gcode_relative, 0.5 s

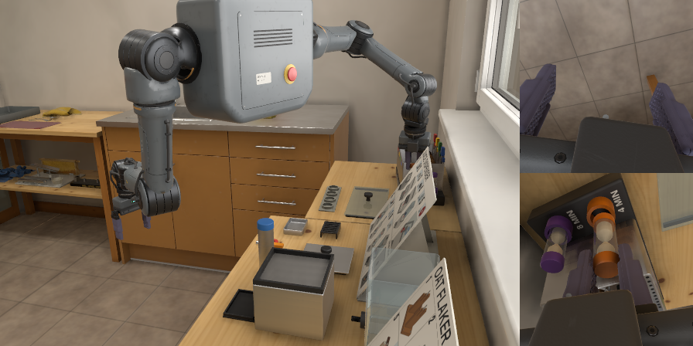R -169 -626 137, 7 -25 -97, 96 28 0, 25. L 450 110 -13, 0 0 -100, 0 -100 0, 94. Base. Camera -783 802 613, 65 -69 -31, -74 -68 -4

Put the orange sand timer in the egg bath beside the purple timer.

T1 G91 G1 X-1.6 Y-1.6 Z-3.1 A-0.2 B0.0 C0.9 S19.1
